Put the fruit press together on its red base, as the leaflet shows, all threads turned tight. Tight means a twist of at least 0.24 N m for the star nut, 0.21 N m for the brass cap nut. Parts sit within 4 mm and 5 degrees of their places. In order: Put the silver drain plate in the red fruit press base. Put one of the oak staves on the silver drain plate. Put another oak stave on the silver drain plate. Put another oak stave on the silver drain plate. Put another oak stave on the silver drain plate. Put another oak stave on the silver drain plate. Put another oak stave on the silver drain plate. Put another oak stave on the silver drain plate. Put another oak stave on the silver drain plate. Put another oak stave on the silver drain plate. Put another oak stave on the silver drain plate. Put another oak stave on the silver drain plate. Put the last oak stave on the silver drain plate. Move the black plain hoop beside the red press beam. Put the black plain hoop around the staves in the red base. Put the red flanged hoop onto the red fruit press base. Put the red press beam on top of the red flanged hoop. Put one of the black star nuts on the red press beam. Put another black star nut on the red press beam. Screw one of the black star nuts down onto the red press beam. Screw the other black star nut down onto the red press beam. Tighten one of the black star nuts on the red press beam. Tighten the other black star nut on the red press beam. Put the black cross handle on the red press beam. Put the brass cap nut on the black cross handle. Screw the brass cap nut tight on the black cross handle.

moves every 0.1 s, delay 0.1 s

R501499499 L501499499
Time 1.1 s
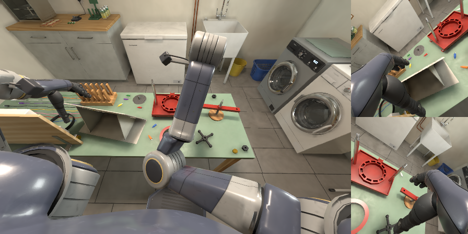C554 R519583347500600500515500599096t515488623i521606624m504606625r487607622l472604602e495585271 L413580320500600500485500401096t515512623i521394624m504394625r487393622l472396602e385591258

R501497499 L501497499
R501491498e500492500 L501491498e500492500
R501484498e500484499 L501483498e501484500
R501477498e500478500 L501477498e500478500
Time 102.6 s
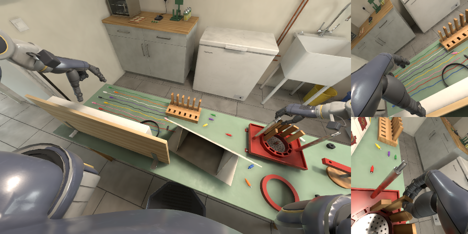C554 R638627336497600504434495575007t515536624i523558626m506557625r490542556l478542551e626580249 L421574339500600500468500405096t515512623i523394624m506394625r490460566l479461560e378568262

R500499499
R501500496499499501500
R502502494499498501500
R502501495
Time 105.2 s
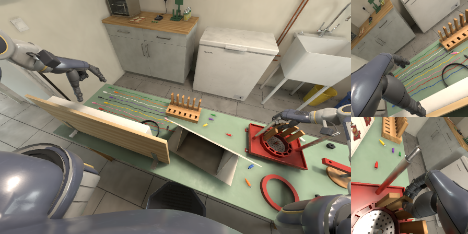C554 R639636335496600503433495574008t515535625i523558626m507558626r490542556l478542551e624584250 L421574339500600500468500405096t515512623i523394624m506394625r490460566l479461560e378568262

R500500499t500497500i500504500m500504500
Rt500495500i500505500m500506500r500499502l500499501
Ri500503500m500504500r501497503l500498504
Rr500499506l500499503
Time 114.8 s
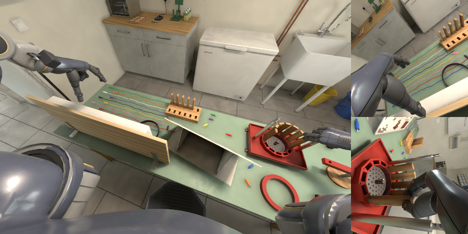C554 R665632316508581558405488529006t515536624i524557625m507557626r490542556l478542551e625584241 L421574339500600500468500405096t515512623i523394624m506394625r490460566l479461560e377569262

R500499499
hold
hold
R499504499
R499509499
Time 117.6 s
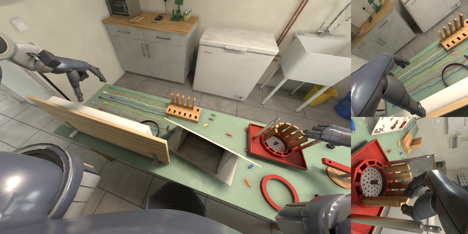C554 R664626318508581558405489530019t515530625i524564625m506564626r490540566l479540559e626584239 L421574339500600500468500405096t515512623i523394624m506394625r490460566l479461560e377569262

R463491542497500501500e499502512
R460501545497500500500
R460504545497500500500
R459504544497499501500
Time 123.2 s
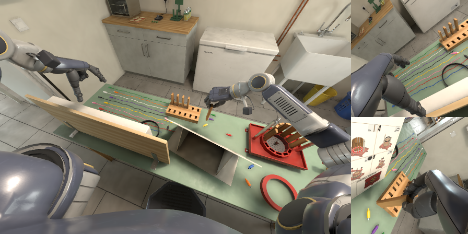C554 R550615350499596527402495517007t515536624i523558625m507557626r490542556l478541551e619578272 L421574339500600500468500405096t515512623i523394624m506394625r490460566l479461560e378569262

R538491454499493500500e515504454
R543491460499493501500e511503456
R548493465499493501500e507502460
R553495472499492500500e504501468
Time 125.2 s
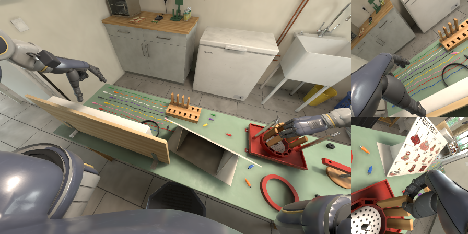C554 R634628318489596524402494481007t515536624i523558625m507557626r490542556l478542551e627577250 L421574339500600500468500405096t515512623i523394624m506394625r490460566l479461560e378569262

R498500502500497499500
R497501503499495499500
R498501502499496499500
hold
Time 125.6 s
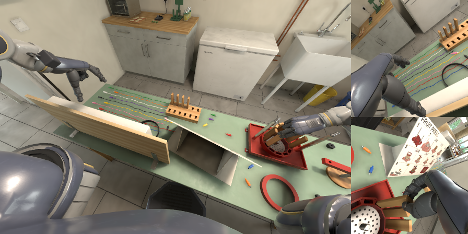C554 R633628319489597523403495477007t515536624i523558625m507557626r490542556l478542551e626577252 L421574339500600500468500405096t515512623i523394624m506394625r490460566l479461560e378569262

R499503499
R499507499
R499510499
R499512499
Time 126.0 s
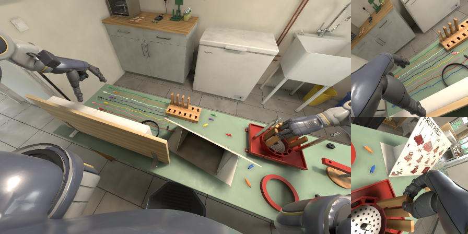C554 R633631319490597523403495476007t515536624i523558625m507557626r490542556l478542551e626578253 L421574339500600500468500405096t515512623i523394624m506394625r490460566l479461560e378569262

R500513499t501518494i499491497r500501500e499502503
R500512499
R500506499
hold
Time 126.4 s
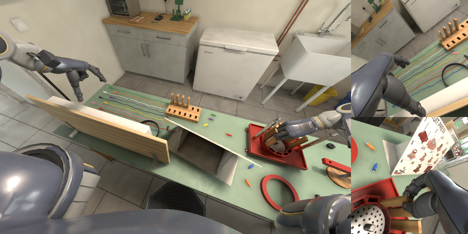C554 R633636319489597523403495476007t515536625i524558626m507557626r490543556l478542551e625579254 L421574339500600500468500405096t515512623i523394624m506394625r490460566l479461560e378569262

hold
R499500499t500509497i499496499m499495498
Rt500500499i500499500m500499500
Rt500498500i500501500m500501500
R500500499t500498500i500503500m500503500
Rt500497500i500504500m500504500
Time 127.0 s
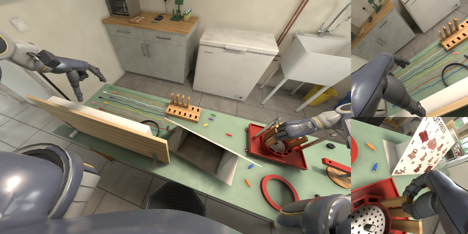C554 R633636319490597523403495476010t515533625i524559626m507558626r490543556l478542551e625579254 L421574339500600500468500405096t515512623i523394624m506394625r490460566l479461560e378568262

Rt500495500i500506500m500506500r500499502l500499501
Rt500497500i500504500r500500504l501498505
Rr500499504l500499504
Rl501498504
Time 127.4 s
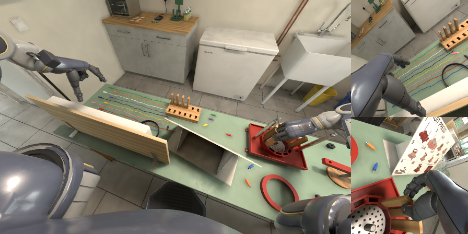C554 R633636319490597523403495476020t515529625i524564626m507564626r490543559l478540554e625579254 L421574339500600500468500405096t515512623i523394624m506394625r490460566l479461560e378568262

Rr500497504l501499504
Rl501500504
Rr500498503
R499490499i500499500m499499500r500500502
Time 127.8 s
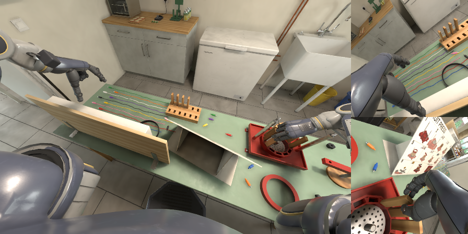C554 R633636319490597523403495476021t515529625i524565626m507565626r490540564l479539558e625579254 L421574339500600500468500405096t515512623i523394624m506394625r490460566l479461560e378569262

R499475499l500500501
R490462500500501501500r500501501
R475456501500502501500e505489485
R460464502500504501500r500500501e504496481
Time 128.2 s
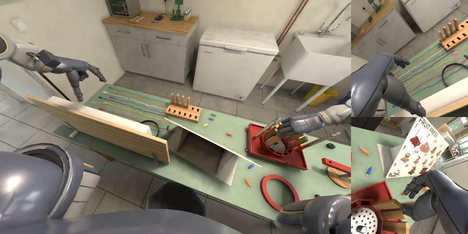C554 R630624319489597523403494477020t515529625i524564626m506564626r490540565l479539560e626577252 L421574339500600500468500405096t515512623i523394624m506394625r490460566l479461560e377568262

R447481503500506502500e500509481
R439494503500507502500e498515485
R437498504500506502500e496516488
R437500504501506503500e495517493
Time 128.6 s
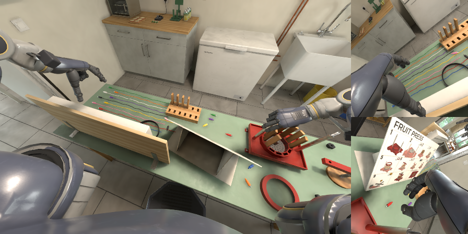C554 R607617321490597523401493486020t515529625i524564626m506564626r490540566l479539560e627578243 L421574339500600500468500405096t515512623i523394624m506394625r490460566l479461560e378569262

R438500505501507503500e495515498
R438501508500507503500e495513505
R439502512500507503500e495511514
R441504518501507503500e494509522
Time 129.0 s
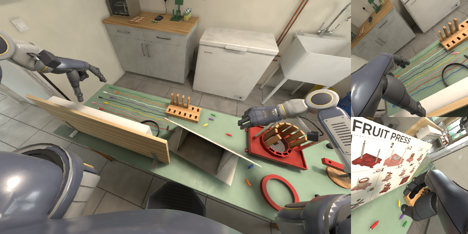C554 R580617324489596524401490496020t515529625i524564626m506564626r490540566l479539560e625584243 L421574339500600500468500405096t515512623i523394624m506394625r490460566l479461560e378569262

R444506525501508502500e492507530
R448508532501508502500e490506536
R453510539501508503500e486504543
R458512544501507503500e483503545
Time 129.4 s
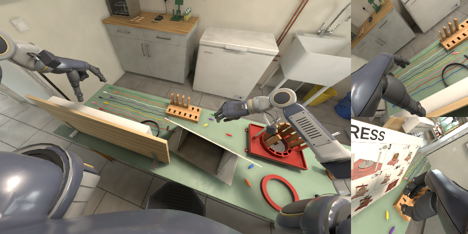C554 R556620336489596526401487507020t515529625i524564626m506564626r490540566l479539560e622587255 L422574339500600500468500405096t515512623i523394624m506394625r490460566l479461560e378568262

R464513549501507502500
R470514552501507501500
R473515554502507501500
R475515555502507502500e468499541
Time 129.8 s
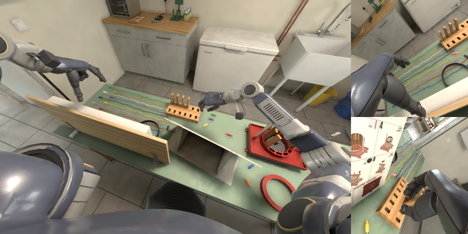C554 R541625357490596527403485517020t515529625i524564626m506564626r490540566l479539560e613588274 L421574339500600500468500405096t515512623i523394624m506394625r490460566l479461560e378569262

R476515555502507502500e464497541
R477515556502507501500e458497540
R477515555502507501500e452497538
R480516547502506501500e453497532
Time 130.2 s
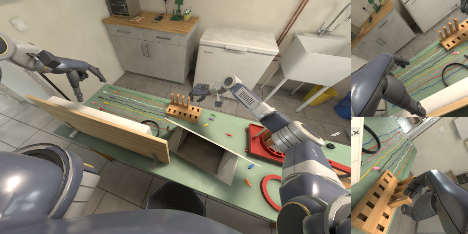C554 R530632382490595528405482527020t515529625i524564626m506564626r490540566l479539560e598587292 L421574339500600500468500405096t515512623i523394624m506394625r490460566l479461560e378569262

R485518534501504501500
R492514521501503500500
R498507508
hold
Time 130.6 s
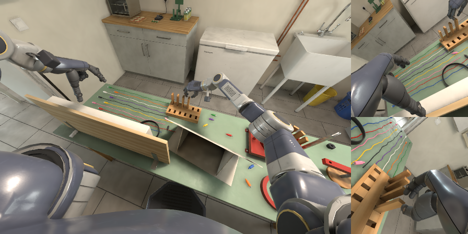C554 R525637395490595529407481532020t515529625i524564626m506564626r490540566l479539560e581586302 L422574338500600500468500405096t515512623i523394624m506394625r490460566l479461560e378569261

hold
hold
hold
hold
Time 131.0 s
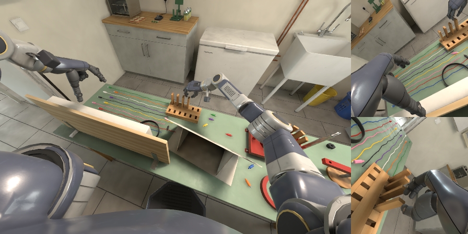C554 R525638395490595530407481532020t515529625i524564626m506564626r490540566l479539560e580586302 L422574339500600500468500405096t515512623i523394624m506394625r490460566l479461560e378568262

hold
hold
R501506498501500500500
R501512497
R501513498501500500500
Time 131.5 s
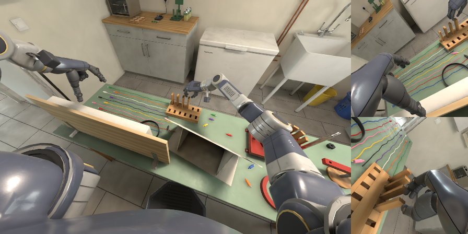C554 R525639395491595530407481532020t515529625i524564626m506564626r490540566l479539560e580586302 L422574339500600500468500405096t515512623i523394624m506394625r490460566l479461560e378569262

R501511498t500505500i500495500m500495500
R501507498t500506500i500494500m500494500
Ri500493500m500494500
R500499499t500505500i500493500m500494500
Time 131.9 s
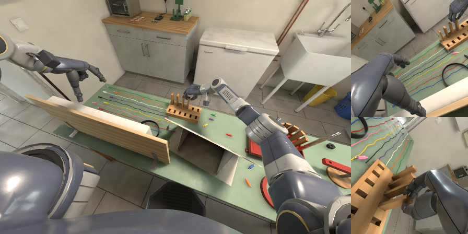C554 R525644395491595531407481531012t515533625i524560626m506560626r490540566l479539560e579589301 L422574339500600500468500405096t515512623i523394624m506394625r490460566l479461560e378569261

Rt500505499i499497499m500497499
Rt502515495i498494497m500494496r500501498l500500498
Rt503525490i497490495m499490494r500500497l501500497
Rt503526489i498488495m499488494r500500497
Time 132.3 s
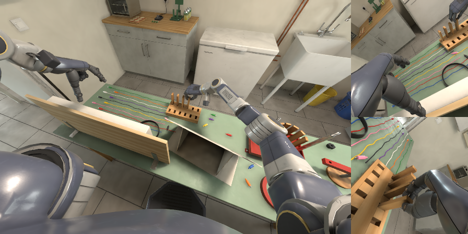C554 R525644395491595531407481531008t515534625i524557626m506558626r490540566l478539559e579589301 L422574339500600500468500405096t515512623i523394624m506394625r490460566l479461560e378569262

Rt503525489i498486494m499486493r500500497l501501497
Rr500500497
R501496498i497486495r500500497l500500498
R501483498r500500497l500500498
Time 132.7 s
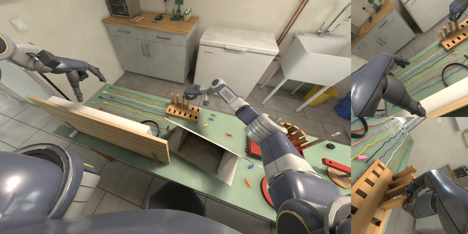C554 R525644395491595531407481531006t515536624i525556625m506557625r490540561l479540555e579589301 L422574339500600500468500405096t515512623i523394624m506394625r490460566l479461560e378569261

R502468496
R509455489500501500500r500501497l500501498e527483496
R517452480500502500500e538482488
R527460468500504500500e545488478
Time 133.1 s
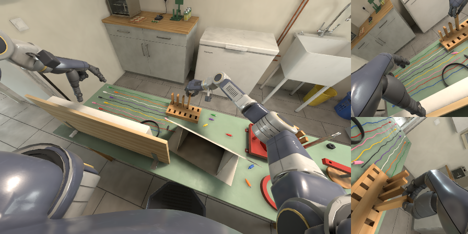C554 R526632393491595531407481532006t515535624i525556626m506557625r490540558l479540553e586584300 L422574338500600500468500405096t515512623i523394624m506394625r490460566l479461560e378568261

R534471460500505500500m500487494r500501499l500501499e548494468
R537480456499505501500e545498462
R537484454499505501500e540499459
R538485454499505500500r499501499l500500499e536499456
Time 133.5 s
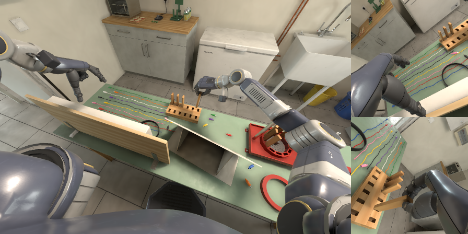C554 R539618378493594532410480538006t515535624i525556626m508557626r490542557l478542552e606581287 L421574339500600500468500405096t515512623i523394624m506394625r490460566l479461560e378569262

R538485454499505500500e531499454
R538484454499505500500e527499451
R539485455500505500500e522499450
R541485457500505500500e517500449
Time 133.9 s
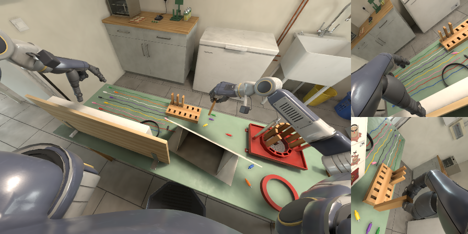C554 R556612358496595532413480545006t515535624i525556626m508557626r490542556l478542551e621581266 L421574339500600500468500405096t515512623i523394624m506394625r490460566l479461560e378569262

R543486459499505500500e512500449
R545487461499505501500t504526489r500501500e507500450
R547488464499505500500e503502453
R550488467500505500500e500501456
